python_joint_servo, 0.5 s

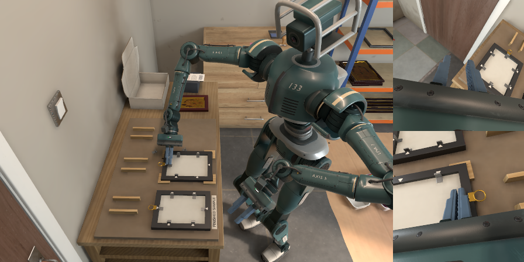R joints 92 45 -134 89 26 12 -127, 542 -163 892, 43 67 -61, 86 -50 6, 2. L joints 101 70 -119 132 22 -58 -92, 494 271 1039, 82 0 -57, 0 -100 1, 30. Torso joints 454. Base. Camera 833 671 1870, -34 -66 -67, -88 47 -2
right.servo_j([1.599, 0.783, -2.345, 1.558, 0.447, 0.217, -2.217])
right.gripper.move(0.002)
left.servo_j([1.768, 1.225, -2.073, 2.296, 0.389, -1.007, -1.608])
left.gripper.move(0.030)
torso.move(0.454)
base.move(0.000, 0.000, 0.000)

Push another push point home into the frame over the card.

right.servo_j([1.541, 0.812, -2.264, 1.543, 0.421, 0.134, -2.288])
right.gripper.move(0.000)
left.servo_j([1.767, 1.216, -2.072, 2.289, 0.394, -1.008, -1.607])
